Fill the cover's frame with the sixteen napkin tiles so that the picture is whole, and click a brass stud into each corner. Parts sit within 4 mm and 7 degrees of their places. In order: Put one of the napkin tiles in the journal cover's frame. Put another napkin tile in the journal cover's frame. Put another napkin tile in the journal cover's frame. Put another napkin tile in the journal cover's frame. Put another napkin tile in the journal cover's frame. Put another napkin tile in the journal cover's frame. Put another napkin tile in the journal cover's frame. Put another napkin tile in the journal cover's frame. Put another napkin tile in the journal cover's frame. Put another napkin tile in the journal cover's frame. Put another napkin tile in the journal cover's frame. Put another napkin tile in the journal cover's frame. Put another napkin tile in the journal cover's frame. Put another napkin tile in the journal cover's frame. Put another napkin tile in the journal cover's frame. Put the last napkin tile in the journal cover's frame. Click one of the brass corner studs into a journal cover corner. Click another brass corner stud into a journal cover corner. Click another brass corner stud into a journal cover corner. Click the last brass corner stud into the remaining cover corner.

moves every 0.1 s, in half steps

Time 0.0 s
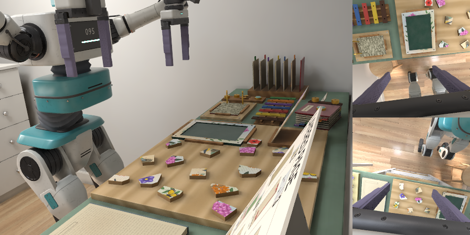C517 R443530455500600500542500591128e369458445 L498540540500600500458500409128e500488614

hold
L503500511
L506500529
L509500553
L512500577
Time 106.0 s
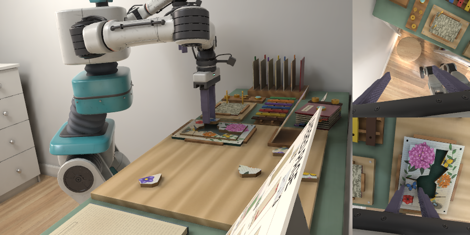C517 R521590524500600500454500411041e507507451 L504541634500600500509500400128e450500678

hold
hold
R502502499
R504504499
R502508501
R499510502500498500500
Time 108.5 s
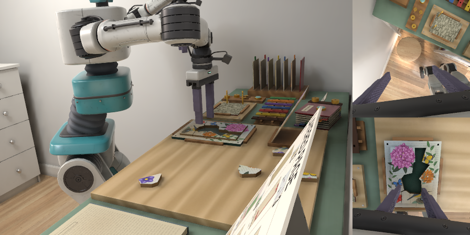C517 R516586510500600500439500421063e501506441 L504541634500600500509500400128e450500679

R445500387500544500500
R445500385500544500500
R443500384499544502500
R443502384498544501500
R445502385498544501500
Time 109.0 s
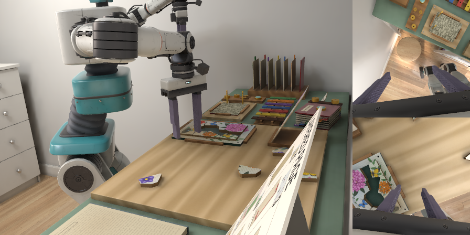C517 R500586479501600501412501453063e468510414 L504540634500600500509500400128e450500679

R445500385498546501500
R445500385498546501500e334528475
R443502384499544502500e335536498
R443502384499544502500e342536517
R445500385498544501500e361528531
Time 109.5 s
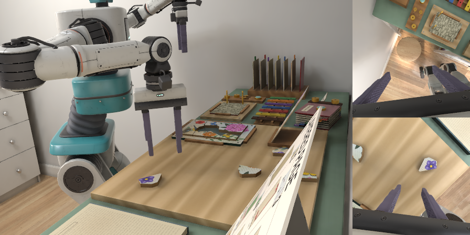C517 R484586448501600501400501495063e421519410 L504540634500600500509500400128e450500678

R450500395498540501500
R458502410498532501500
R472512435498522501500
R483522459498514501500
R491522481498508501500
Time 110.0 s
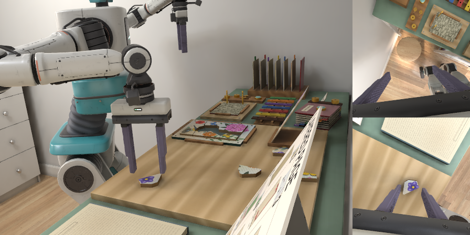C517 R475590430500600501402500519063e401521417 L504540634500600500509500400128e450500679

R498516493
R500508500e500506500
hold
R500500500
hold
R500502500
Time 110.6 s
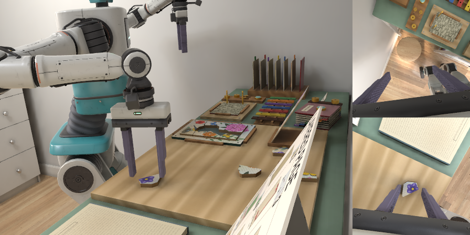C517 R475591429500600500402500519063e401521417 L504540634500600500509500400128e450500678

R502508501
R502514499
R501516498
R500512500
R501508502
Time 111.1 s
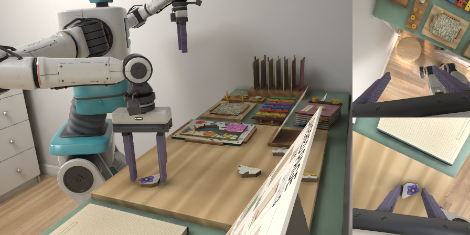C517 R475594429500600500402500519063e401521417 L504540634500600500509500400128e450500678

R500504500500498500460
R500500500500498500460
R500500500500500500460
R500500500500500500460
R500498500500500500490
